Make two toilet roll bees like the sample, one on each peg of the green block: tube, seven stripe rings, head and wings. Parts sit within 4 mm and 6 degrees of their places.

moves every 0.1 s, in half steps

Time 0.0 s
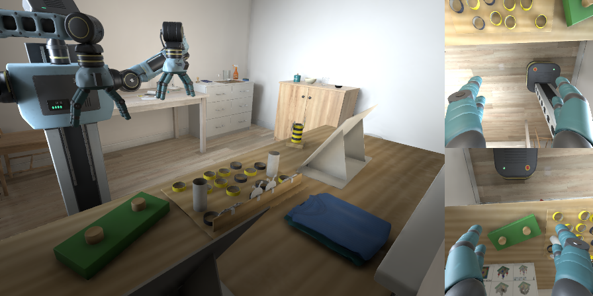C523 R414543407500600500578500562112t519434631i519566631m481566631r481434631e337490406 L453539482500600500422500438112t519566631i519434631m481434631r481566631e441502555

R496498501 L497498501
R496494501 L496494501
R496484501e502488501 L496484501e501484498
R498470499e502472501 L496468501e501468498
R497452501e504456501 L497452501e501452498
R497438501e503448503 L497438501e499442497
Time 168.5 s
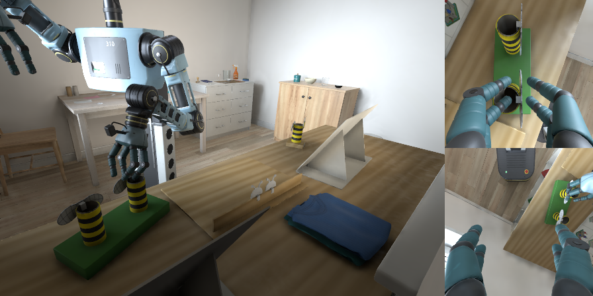C523 R366511397500600500595500467112t519434631i519566631m481566631r481434631e324458461 L432579392481591463411500546024t519520631i519480631m481480631r481520631e467566474

L566470483500454500500t500502500
L599498472500436500500
L619516468500430500500
L628524473501426498500
L631526482499422497500
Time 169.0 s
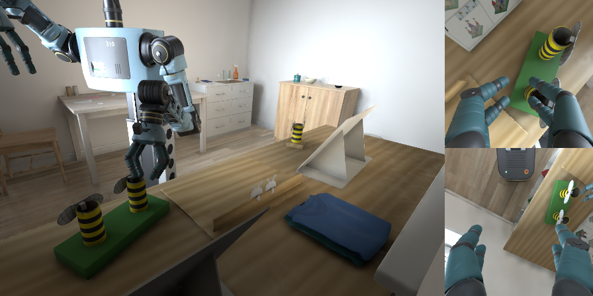C523 R366511397500600500595500467112t519434631i519566631m481566631r481434631e324458461 L449575387494591459401499511030t519523631i519477631m481477631r481523631e465566473

L629524496499420497500e495502509
L627522510499420497500e495502511
L626518527501420498500e494502513
L625514535501418498500e489502509
L625514537501418498500e490502499
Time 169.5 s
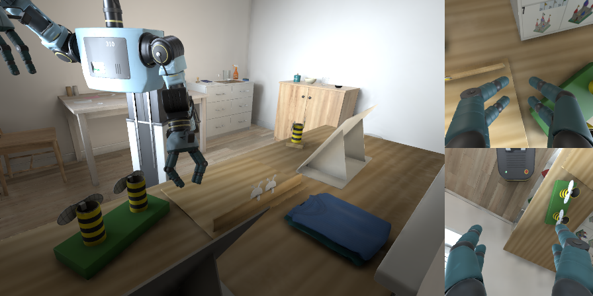C523 R366510397500600500595500467112t519434631i519566631m481566631r481434631e324458461 L479581388520591463413499451030t519523631i519477631m481477631r481523631e463567476

L625514531501418496500e494500486
L628516521501420496500e500500466
L628518513501420496500e507496452
L629516509499420497500e514492442
L630508513499418497500e522488436
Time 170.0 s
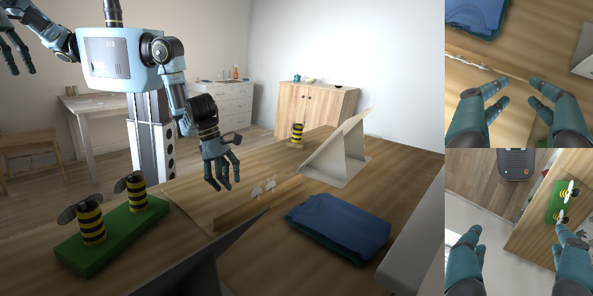C523 R366511397500600500595500467112t519434631i519566631m481566631r481434631e324458461 L503584393536591479449500414030t519523631i519477631m481477631r481523631e463566469

L625496529499418497500e527484441
L619484548501420498500
L608468571501424498500
L596458587501428498500e522484465
L587460596501428496500e503486457
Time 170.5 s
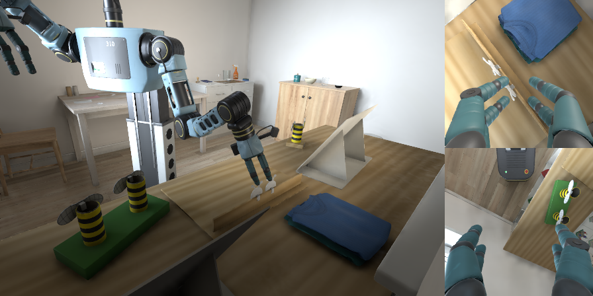C523 R366511397500600500595500467112t519434631i519566631m481566631r481434631e324458461 L530581404541591504509500400030t519523631i519477631m481477631r481523631e468563459

L581476597501428496500e489484442
L568516584501426498500e473482431
L552554567503428499500e466480427
L531576543503442499500e467480437
L514572521503458499500e471484451
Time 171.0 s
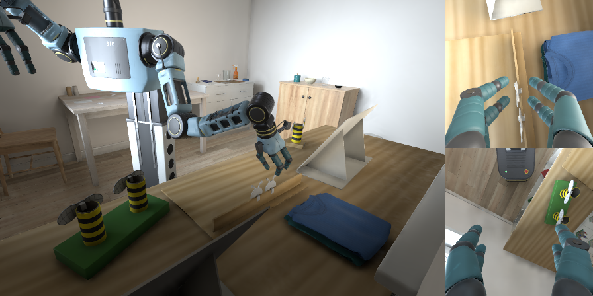C523 R366511397500600500595500467112t519434631i519566631m481566631r481434631e324458461 L544585420534591523557500418030t519523631i519477631m481477631r481523631e464560446

L503546509e482490471
L499522504501490498500
hold
hold
hold
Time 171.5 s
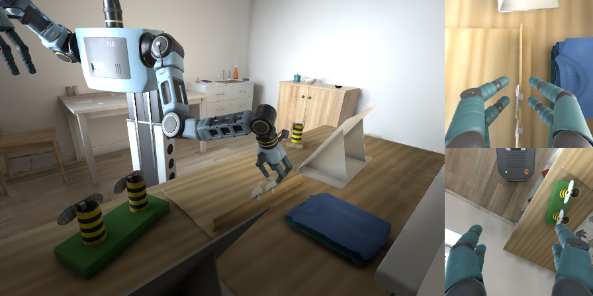C523 R366511397500600500595500467112t519434631i519566631m481566631r481434631e324458461 L544591421532591527565500424030t519523631i519477631m481477631r481523631e462558442

hold
L501512498t500495500i500505500m500504500r500496500
L501526496
L501538496m500504500r500496500
L501540498i500503499
L498538499t500495498i500508497m500508498r500492498
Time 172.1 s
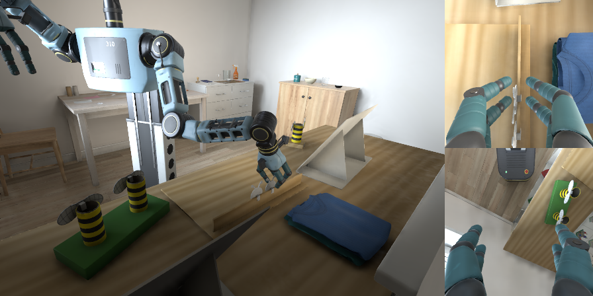C523 R366511397500600500595500467112t519434631i519566631m481566631r481434631e324458461 L545596420532591528565500424021t519518631i519481631m481480631r481519631e462558443

L497532501t500499500i500503500m500502500r500498500
L497520503t500501501i500499501m500500501r500500501
Lt500502501
hold
L499498502t500495500i500504500m500505500r500495500
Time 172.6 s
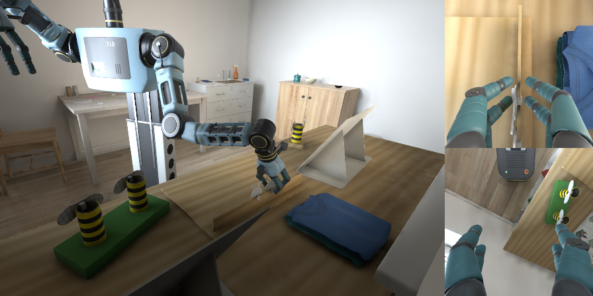C523 R366511397500600500595500467112t519434631i519566631m481566631r481434631e324458461 L545601420532591527565500424019t519518631i519483631m481482631r481518631e461559443

Li500505500
Lt500497500i500502500m500503500r500497500
Lt500496499i500506498m500506498r500494498
Lt500499500i500501500m500501500r500499500
Lt500497499i500505498m500505498r500495498
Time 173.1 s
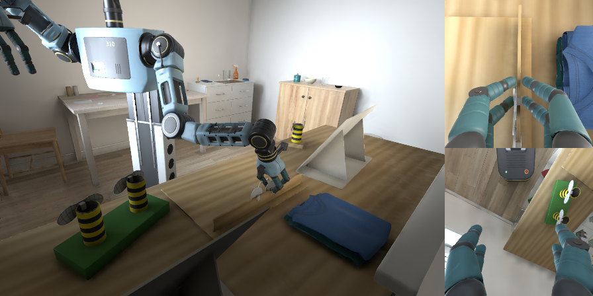C523 R366511397500600500595500467112t519434631i519566631m481566631r481434631e324458461 L545601420532591527565500424007t519512631i519489630m481487631r481512631e461559443

Lt500495498i500508497m500509497r500491497
Lt500501500i500499500m500501500r500499500
Lt500502501i500497502r500500501
hold
hold
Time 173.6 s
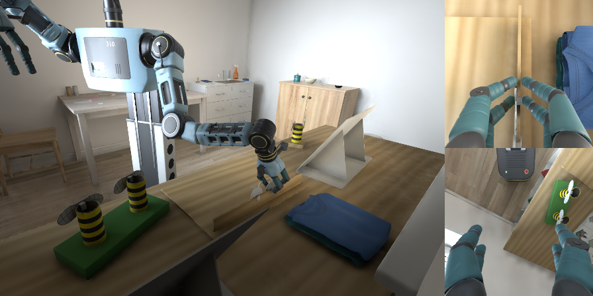C523 R366511397500600500595500467112t519434631i519566631m481566631r481434631e324458461 L545601420532591527565500424006t519512631i519489631m481487631r481513632e461559443

Lm500501500
L499484502500502500500r500499499
L499456502500504500500
L499420502500516500500
L496386499500532500500r500498499e504500501
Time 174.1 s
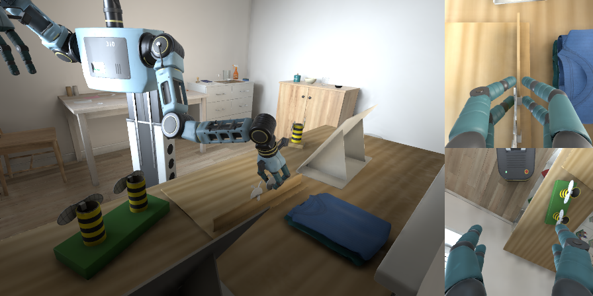C523 R366511397500600500595500467112t519434631i519566631m481566631r481434631e324458461 L545598420532591527564500423007t519512631i519488631m481487631r481513631e461559443

L485388481500546500500e501502504
L466418447500558500500m500502500
L447466414500560500500
L437508392500558500500
L429530386500554500500m500502499
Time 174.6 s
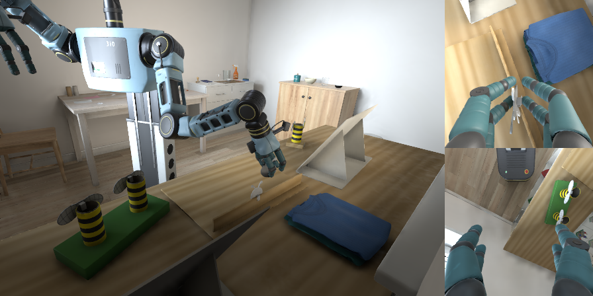C523 R366511397500600500595500467112t519434631i519566631m481566631r481434631e324458461 L538582408541591513529500404007t519512631i519488631m481487632r481512631e458559443

L424538388500554500500e466504500
L411530395500558500500e463506505
L398520405498562499500m500502499e458510512
L385504420497566501500r500498500e452512519
L372490439497566501500e447514528
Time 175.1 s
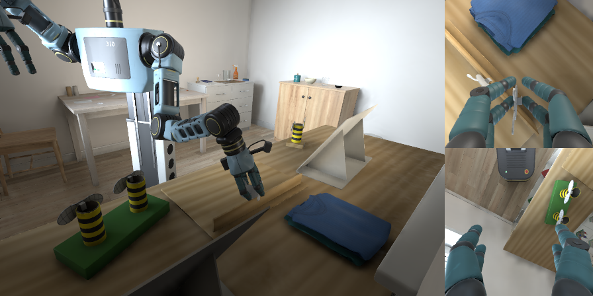C523 R366511397500600500595500467112t519434631i519566631m481566631r481434631e324458461 L522587387543590497492501400007t519512631i519488631m481488631r481513631e449561444

L367482450499568502500e450512533
L363480455499570502500m500502499e454512534
L366484454499574502500r500497499
L367494448499576502500
L370506440499578502500
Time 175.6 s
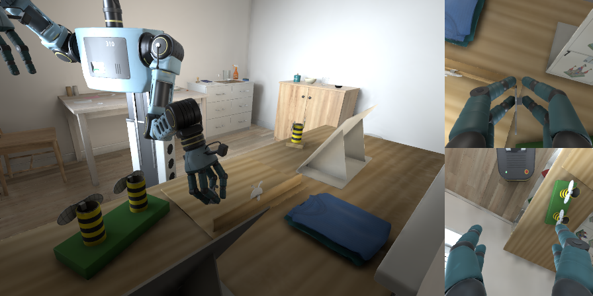C523 R366511397500600500595500467112t519434631i519566631m481566631r481434631e324458461 L492584374535590475440501420007t519512631i519488631m481488631r481512631e440563450

L374518433499580502500
L377520432499580502500
L375514436499582502500
L373498445499582502500
L368482459499582502500e500494485
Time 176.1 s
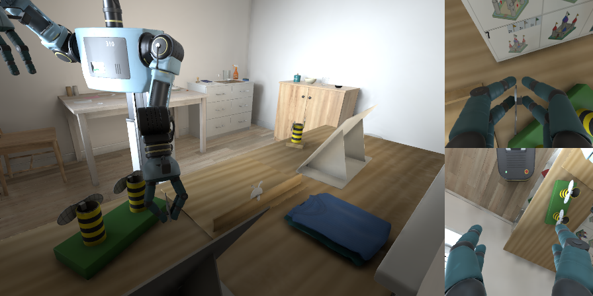C523 R366511397500600500595500467112t519434631i519566631m481566631r481434631e324458461 L465587359515591461406501466007t519512631i519488631m481488631r481512631e438563450

L366466473499580502500m500503499r500497498
L366452487499578502500
L368444494499576502500
L370438499499576502500r500497499
L387452500499568502500
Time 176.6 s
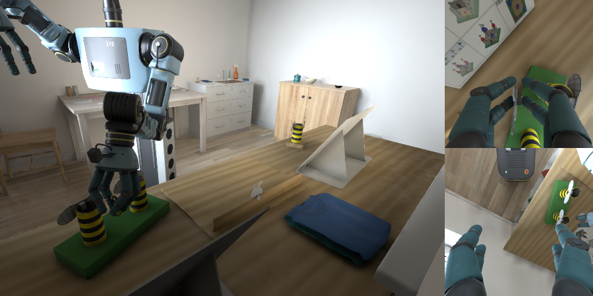C523 R366511397500600500595500467112t519434631i519566631m481566631r481434631e324458461 L440579355494591458401501516007t519512631i519488631m481488631r481512631e436561447

L414474500499556502500
L448494500499538502500
L474502502
hold
L497500503
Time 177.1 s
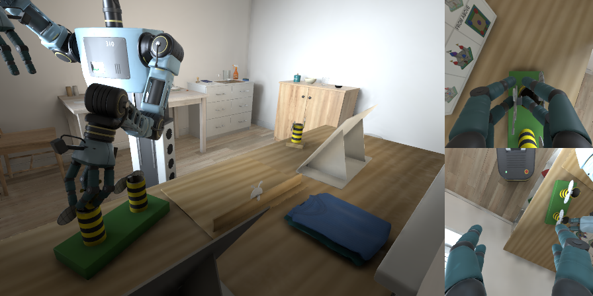C523 R366511397500600500595500467112t519434631i519566631m481566631r481434631e324458461 L425575355481591462411501546007t519512631i519488631m481488631r481512631e435559444

hold
Lr500497500
L499500502
L499504502
L499508502
